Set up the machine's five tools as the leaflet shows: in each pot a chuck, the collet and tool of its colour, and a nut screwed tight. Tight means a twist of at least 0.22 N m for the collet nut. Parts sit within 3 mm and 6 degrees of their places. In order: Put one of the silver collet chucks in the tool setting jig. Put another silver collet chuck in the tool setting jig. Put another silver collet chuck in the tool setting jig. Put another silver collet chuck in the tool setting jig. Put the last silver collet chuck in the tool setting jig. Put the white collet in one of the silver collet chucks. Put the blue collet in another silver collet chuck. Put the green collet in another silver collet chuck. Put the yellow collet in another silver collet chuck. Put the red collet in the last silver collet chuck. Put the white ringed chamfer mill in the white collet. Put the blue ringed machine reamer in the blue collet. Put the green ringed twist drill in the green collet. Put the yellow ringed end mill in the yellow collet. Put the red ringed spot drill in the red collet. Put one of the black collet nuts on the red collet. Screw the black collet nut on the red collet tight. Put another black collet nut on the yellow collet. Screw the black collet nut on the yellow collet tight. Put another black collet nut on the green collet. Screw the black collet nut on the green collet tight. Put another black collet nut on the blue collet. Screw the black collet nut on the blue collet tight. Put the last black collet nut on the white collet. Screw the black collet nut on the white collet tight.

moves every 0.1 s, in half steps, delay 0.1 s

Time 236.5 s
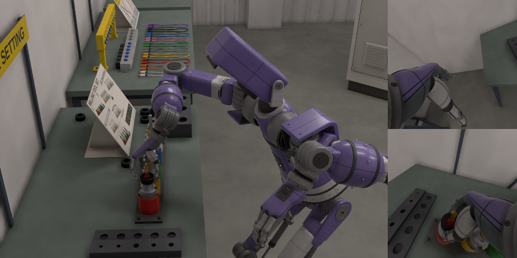C530 R458764624516593466401517502048t516514625i525577625m507578625r490543556e480708716 L554723507500600500582500557096t515512623i521394624m504394625r487393622e644698535

R496500498501428497500t500499500i500503500m500503500
R495500496501412497500t500498500i500503500m500503500
R496500493499408498500r500499502e502496503
R496498493497408499500t499498500m500501500r500499505
R496496493497406499500t499499500i499501500r500499505
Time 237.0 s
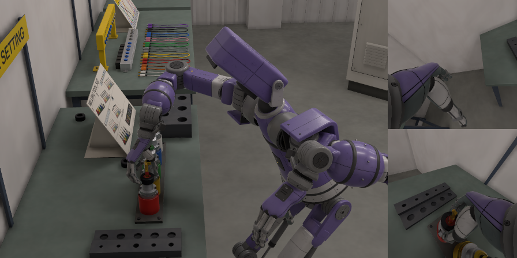C530 R457764624536593487427519434053t517512625i525580625m507581625r490542558e481708718 L554723507500600500582500557096t515512623i521394624m504394625r487393622e644698535

R497498492497406499500r500499506
R500500493498404501500t499500500r500499505
R502500492498396501500r500499504e463512424
R503500491500390500500
R505498492500390500500r500500501
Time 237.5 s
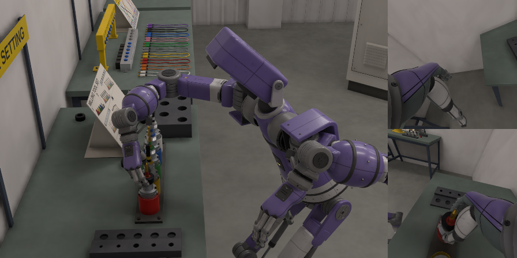C530 R457764623532593520509518402054t515512625i524581625m507581625r490540565e473712701 L554723507500600500582500557096t515512623i521394624m504394625r487393622e644698535

R506500494500388500500t500502500i500498500m500498500r500500501e473504396
R507500496500388500500t500505500i500495500m500495500e482496398
R507500496500390500500e490494407
R506500498500408500500t500504500i500495500m500501500
R503500501501432502500i500499500m500499500
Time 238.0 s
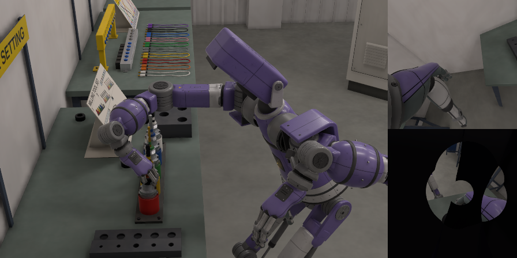C530 R458764623503593537586517452047t516515625i524577625m507579625r490540566e469712677 L554723507500600500582500557096t515512623i521394624m504394625r487393622e644699535

R501498502501460502500t500510499i500497500m500495499r500500498
Rt500517497i499492499m499491498r500500497
Rt501519496i499490499m499490498
Rt501520495i499488498m500488497r500500497
R500500500501502502500t501519496r500500497
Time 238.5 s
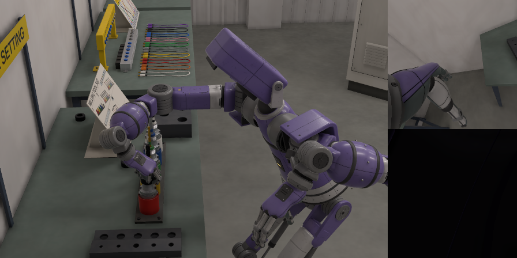C530 R458764623496593537593517468043t515518624i524576625m506578625r490540563e469712674 L554723507500600500582500557096t515512623i521394624m504394625r487393622e644699535

R497502499501518502500
R496502500500540500500m500489498r500500497
R494502502500566500500e503500548
R492502503501588502500
R492502503501596502500t502520496r500501498
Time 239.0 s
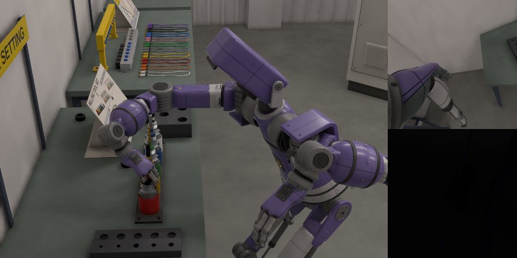C530 R458764623512592536570518431043t515518624i524576625m507578625r490540559e469713683 L554723507500600500582500557096t515512623i521394624m504394625r487393622e644698535

R492502505500598500500e515498590
R493502507500598500500e521492591
R493502507501600502500t503520496r500501499e530490598
R495502508501598502500e532490586
R497502509500600500500e536486582
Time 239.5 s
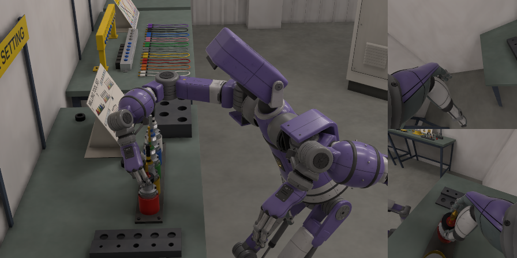C530 R458764623536592513489518402043t516518624i524576625m507577625r490542557e475711706 L554723507500600500582500557096t515512623i521394624m504394625r487393622e644698535

R497502509500598500500r500501499
R498502508500596500500
R501502509501596502500
R501502509500592500500
R503502508500592500500t501519496
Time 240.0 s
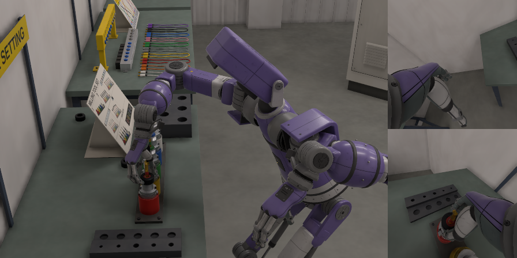C530 R458764624532593480418517446043t516518624i524576625m507577625r490543556e482708719 L554723507500600500582500557096t515512623i521394624m504394625r487393622e644698535

R504502507502594499500t501518497i498490499m499491498
R503500505502586499500t500509499i499495499m500496499
R502500503500568500500t499500500i500501500m500501500
R499500503500528500500t500499500
R498500501500480500500t500499500i500502500m500502500
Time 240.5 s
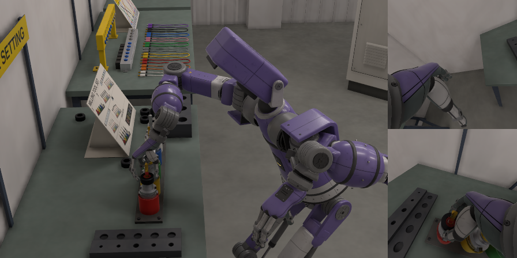C530 R458764624514593465402517504047t516515625i524576625m507577625r490543556e480709716 L554723507500600500582500557096t515512623i521394624m504394625r487393622e644698535

R496502498501442497500t501499500i500503500m500503500
R495500496501418497500t500498500i500504500m500504500
R495498496500408500500t500497500
R497498495498408501500
R497498492497410499500i500501500r500498504
